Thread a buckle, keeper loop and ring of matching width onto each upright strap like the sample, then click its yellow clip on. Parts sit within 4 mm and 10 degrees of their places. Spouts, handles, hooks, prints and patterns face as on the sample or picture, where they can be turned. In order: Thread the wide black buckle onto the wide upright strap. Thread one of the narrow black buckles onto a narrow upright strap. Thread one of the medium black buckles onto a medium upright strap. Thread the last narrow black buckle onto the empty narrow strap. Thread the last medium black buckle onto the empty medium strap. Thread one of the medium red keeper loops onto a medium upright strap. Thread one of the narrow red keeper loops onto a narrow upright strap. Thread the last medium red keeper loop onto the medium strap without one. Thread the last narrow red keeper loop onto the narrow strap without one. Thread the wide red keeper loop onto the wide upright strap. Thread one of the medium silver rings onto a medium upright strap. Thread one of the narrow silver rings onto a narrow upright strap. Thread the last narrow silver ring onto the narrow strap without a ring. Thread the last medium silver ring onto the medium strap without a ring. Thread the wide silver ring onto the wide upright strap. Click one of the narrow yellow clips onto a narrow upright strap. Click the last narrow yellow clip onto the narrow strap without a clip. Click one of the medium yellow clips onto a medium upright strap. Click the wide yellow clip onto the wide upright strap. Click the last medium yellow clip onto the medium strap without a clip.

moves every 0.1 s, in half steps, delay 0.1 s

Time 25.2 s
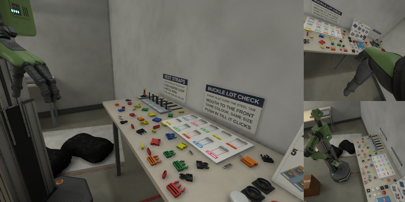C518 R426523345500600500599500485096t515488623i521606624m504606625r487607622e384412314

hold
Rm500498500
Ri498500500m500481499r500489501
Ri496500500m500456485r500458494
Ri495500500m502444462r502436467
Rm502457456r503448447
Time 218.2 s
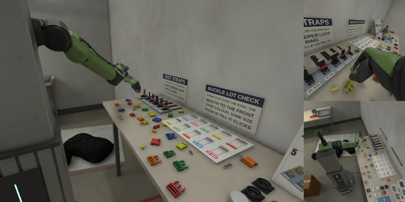C518 R473569539528592527576495435011t515529624i515564625m506545562r490543556e448530467

B570497461
B571497461
B570497462
B568497463
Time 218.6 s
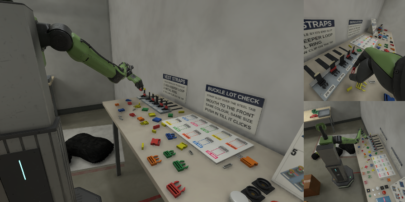C518 R479569554532592523568495427011t515529624i515564625m506545562r490543556e445530486

B566498464
B564498466
B560498466
B555498468
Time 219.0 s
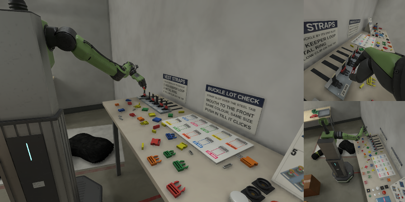C518 R485569568534592519559495419011t515529624i515564625m506545562r490543556e443530504

R501500497 B550498473
B544498476
B538499480
B531499485
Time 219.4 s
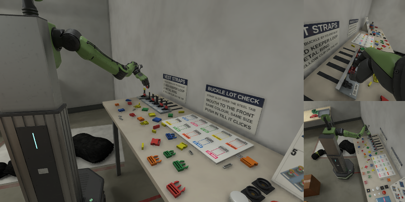C518 R492569576536592516552495415011t515529624i515564625m506545562r490543556e445530518

R497498499 B524499488
B517499491
B509499495
hold
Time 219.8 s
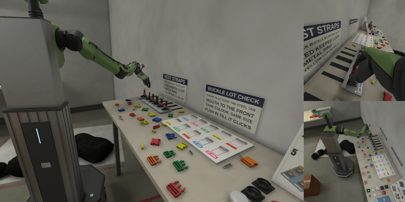C518 R494569582536592515549495413011t515529624i515564625m506545562r490543556e445530525

hold
hold
hold
hold
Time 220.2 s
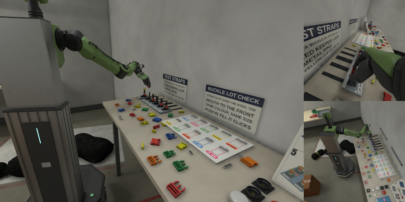C518 R494569581536592515549495413011t515529624i515564625m506545562r490543556e445530526

hold
hold
hold
hold
